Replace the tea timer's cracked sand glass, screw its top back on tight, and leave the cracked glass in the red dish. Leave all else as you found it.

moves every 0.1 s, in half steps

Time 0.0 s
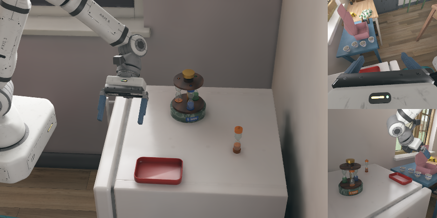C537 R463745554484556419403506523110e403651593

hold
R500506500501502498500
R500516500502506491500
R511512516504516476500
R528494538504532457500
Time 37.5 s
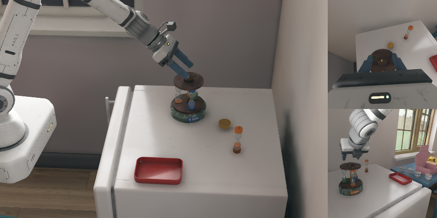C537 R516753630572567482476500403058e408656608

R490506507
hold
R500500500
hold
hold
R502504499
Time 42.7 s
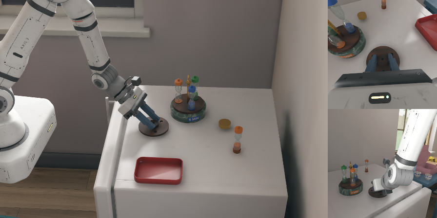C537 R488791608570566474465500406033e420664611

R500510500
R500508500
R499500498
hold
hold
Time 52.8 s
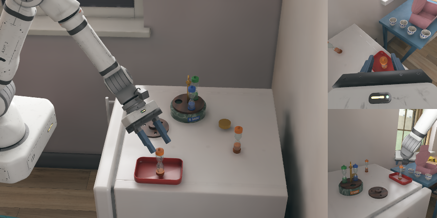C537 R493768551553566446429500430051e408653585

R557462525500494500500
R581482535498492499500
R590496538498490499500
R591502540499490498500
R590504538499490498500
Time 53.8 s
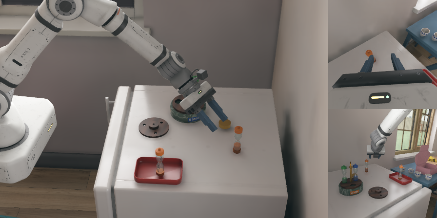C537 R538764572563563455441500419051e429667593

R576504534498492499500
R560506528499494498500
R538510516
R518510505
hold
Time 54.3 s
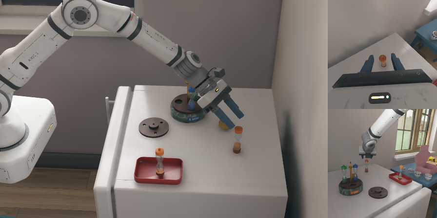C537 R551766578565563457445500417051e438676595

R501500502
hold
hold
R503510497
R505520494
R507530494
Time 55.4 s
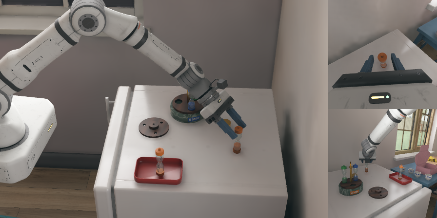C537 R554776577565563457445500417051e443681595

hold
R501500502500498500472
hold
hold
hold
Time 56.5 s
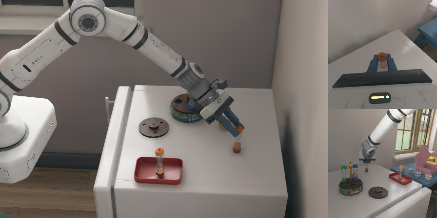C537 R554776577565563458446500416024e443681595

R499442498
R498420501500498500500
R495404506500494500500
R491398513500492500500
R477404529500490500500
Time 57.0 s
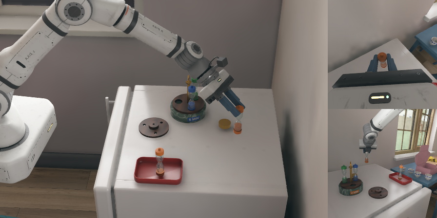C537 R553753578567563460449500414024e433671594

R462418548500490500500
R447440563500492500500
R440462574500492500500
R438476580500490500500
R437480583500490500500
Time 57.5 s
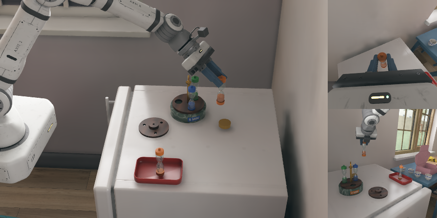C537 R539739595571562466457500410024e417659598

R434480582500490500500
R434482582500490500500
R434482582501492502500
R434484582501492502500
R436496581500490500500
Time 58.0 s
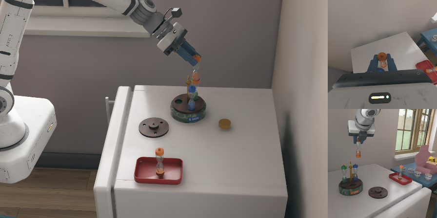C537 R520734618573563473465500406024e402652603

R439514578500490500500
R453550561500490500500
R469580542500490500500
R485598521501492502500
R496596507501494502500
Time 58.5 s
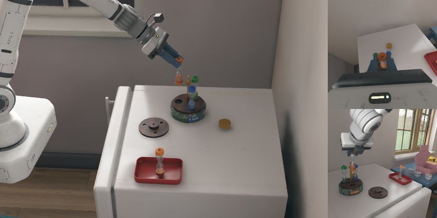C537 R509749632575562479473500404024e402653609

R500580500502496499500
R499560498
R498538499
R498522501
R500510500
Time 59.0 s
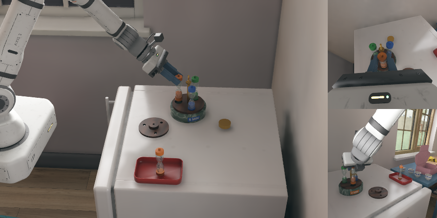C537 R509764632576562481475500403024e410658613

hold
R500500500
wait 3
R499500502
R499504502
R500508500
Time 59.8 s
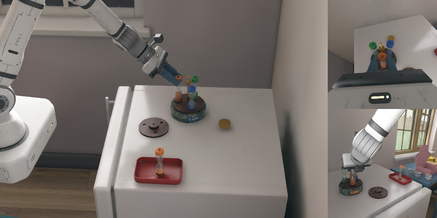C537 R508764632576562481475500403024e410658613

R500510500
R500510500
R500508500
R500508500
R500510500
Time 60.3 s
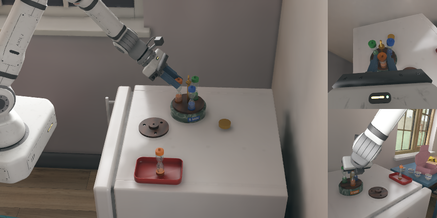C537 R509767632576562481475500403024e412659614

R500508500
R499504498
R500500500
hold
hold
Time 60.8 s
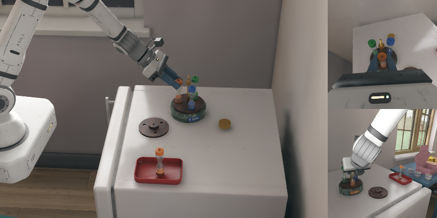C537 R509768632576562481475501403024e413660614

hold
hold
hold
R499500498500500500522
hold
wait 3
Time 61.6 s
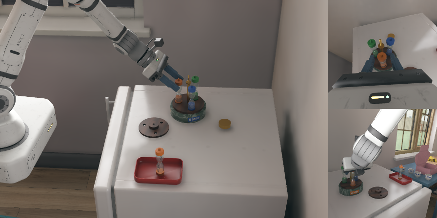C537 R509768632576562481475500403046e413660614

hold
R498494501
R498484501
R497466497
R491446490
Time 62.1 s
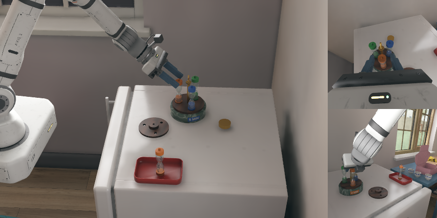C537 R508763631576562481475500403046e410658613

R474448474501502502500
R451480452501504504500
R436516435501506504510
R432538432501508502500
R436550437499508502500
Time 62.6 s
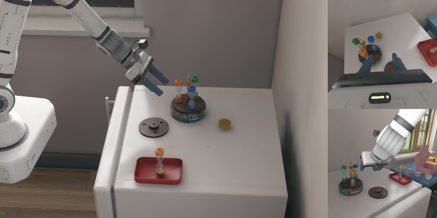C537 R494763617573564478470500404056e400652605

R445566447499508504500
R459580458501506504500
R475586472501506504500
R486576487
R493554496501504502500
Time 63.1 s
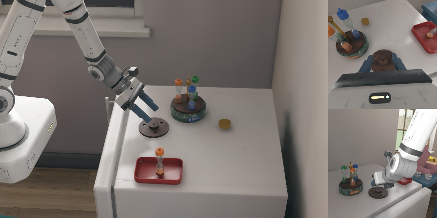C537 R486782608570566474466500406056e412658609

R498532499
hold
hold
hold
hold
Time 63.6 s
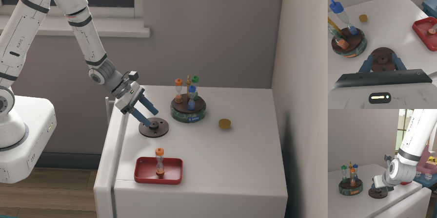C537 R485786608570566474465500406056e415660610

R504512499
R507522496
R511526495
R509524495
R504516499
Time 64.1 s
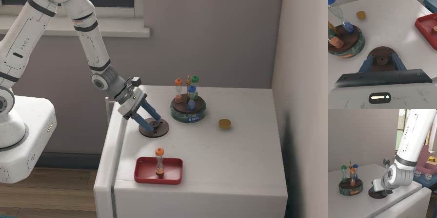C537 R488792607570567474465500406056e421664611

hold
hold
R500498500500500500464
hold
hold
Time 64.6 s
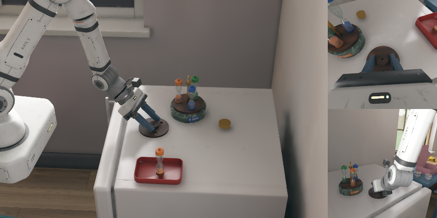C537 R488792607570566474465500406045e421664612

hold
hold
hold
hold
hold
R500488500
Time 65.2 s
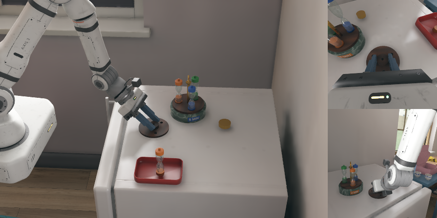C537 R488792607570567474465500406033e421664612

R500474500
R500452500500498500500
R500430500
R500412500500496500500
R502404501500496500500
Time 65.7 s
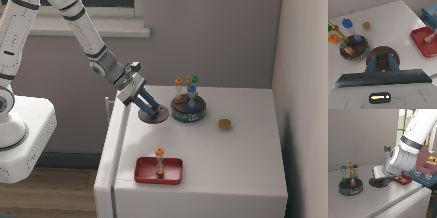C537 R488774608571566475467500406033e408655606

R515404508500496500500
R528410519500494500500
R544422531500494500500
R557434540500494500500
R568450549500494500500
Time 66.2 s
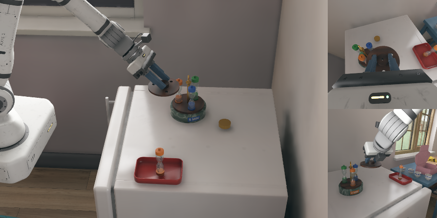C537 R499753615571567479472500404033e395649601

R574462554
R576470553499496498500
R573478552499494498500
R557498540
R537518529500498500500
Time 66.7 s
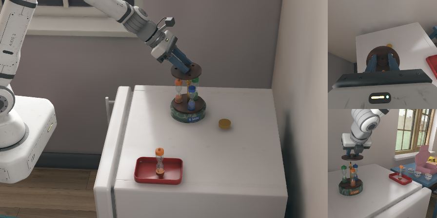C537 R515748628572566481475500403033e405654607

R518522513500498500500
R505518503
R499510498
hold
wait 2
R498500501
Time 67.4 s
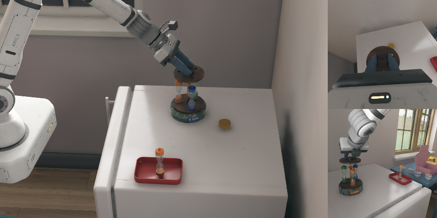C537 R518752630572567482476500403033e409656609

hold
R498502501
R498506501
R500510500
R500510500
R500510500
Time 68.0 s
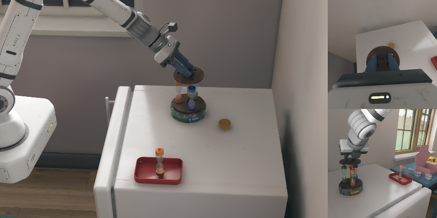C537 R518754630572567482476500403033e410657609

R500510500
R500510500
R500510500
R500510500
R500510500
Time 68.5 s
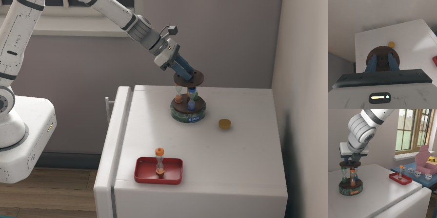C537 R518757630572567482476500403033e411658610

R500508500
R498508501
R498510501
R500510500
R500510500
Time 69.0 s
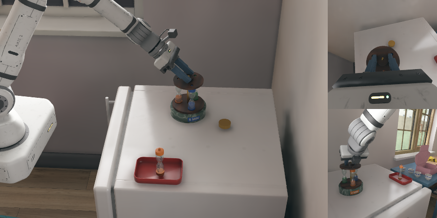C537 R518759630572567482476500403033e413659610

R499510498
R499510498
R500500500
hold
hold
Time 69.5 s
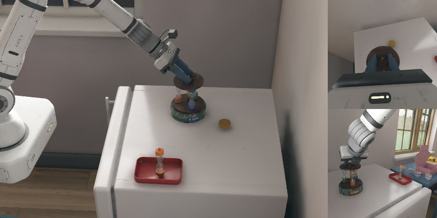C537 R518760630572566482476500403033e413659611

hold
hold
hold
R499500498500500500525
hold
hold
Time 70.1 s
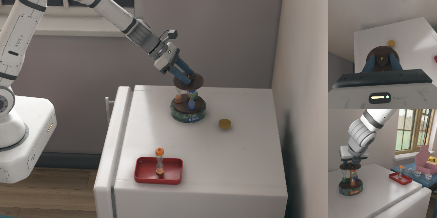C537 R518760630572567482476500403048e413659610

hold
hold
hold
R500496500
R500484500
R505474496501500502500
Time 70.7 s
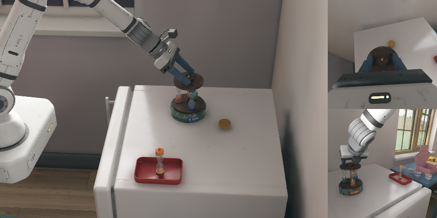C537 R518758630572567482476500403058e412658610

R520470484502502508500
R537478470504504515500
R548500463507506525500
R553520460509506531500
R555526459509506533500
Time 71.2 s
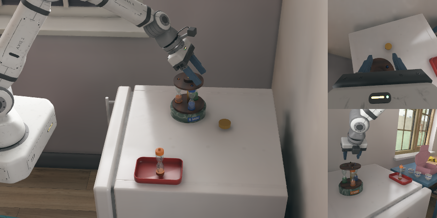C537 R528756622559579483472500404058e419661606

R553528460512506534500
R550532463512506534500
R546538464512506534500
R541546467514506533500
R536554473514506533500
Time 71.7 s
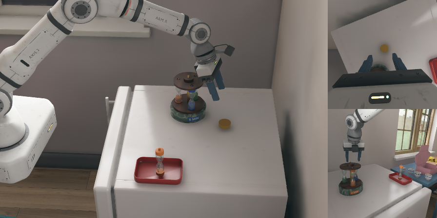C537 R541766612530595489466500406058e439677602

R527564480514506533500
R517568487513506532500
R508570491512506528500
R503564497509506523500
R500550500505504511500
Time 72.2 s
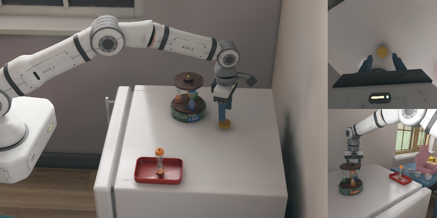C537 R546782609503600499461500408058e455702598

R500532500
R498512499500500500500
hold
hold
hold
hold
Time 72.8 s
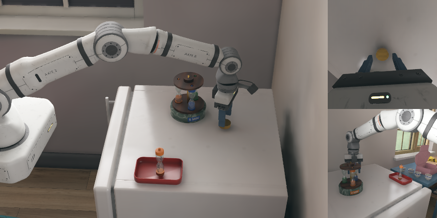C537 R546788609500600500460500408058e457705598

R500506500
R500514500500502500500
R498524501
R498528501500504500500
R498524501
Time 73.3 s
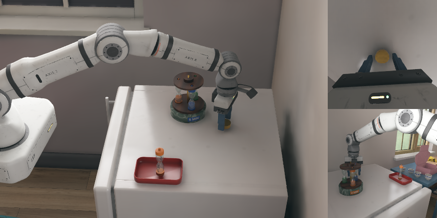C537 R546792609500600500459500409058e457707598

R500516500
R500508500
hold
R500500500500502500471
hold
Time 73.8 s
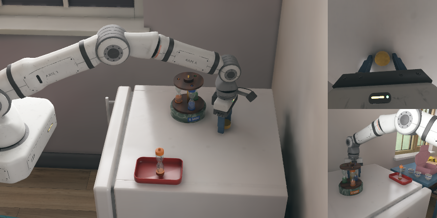C537 R546795609500600500458500409058e458708598

R500498500500500500500
hold
hold
hold
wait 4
R498498501
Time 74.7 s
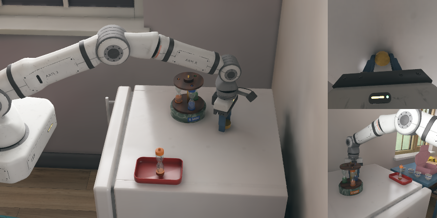C537 R546795609500600500458500409041e458708598

hold
hold
hold
R500484500
R500468500500498500500
R500440500500492500500
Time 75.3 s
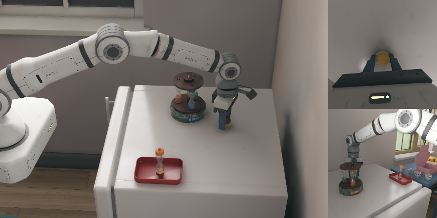C537 R546793609500600500458500409041e457707598

R498416501500486500500
R497400503500478500500
R492394507500474500500
R476400517500472500500
R458410529500472500500
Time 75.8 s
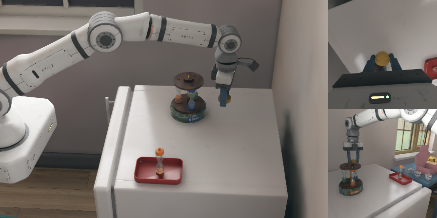C537 R543767611500600500478500403041e452695599

R440428544500472500500
R428446554500472500500
R420462561501472502500
R417472559501472502500
R428484552500480500500
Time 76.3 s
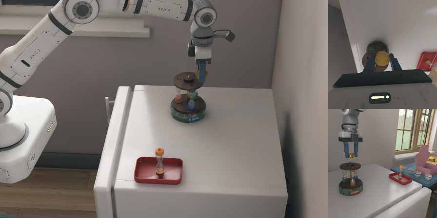C537 R524754625500600500504500400041e435674604

R443492541500488500500
R467504524501494502500
R490512507
R498512501
hold
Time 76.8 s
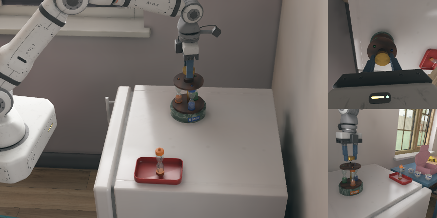C537 R516755630500600500510500400041e430670606

hold
hold
hold
R501498502
R501500502
R501504502
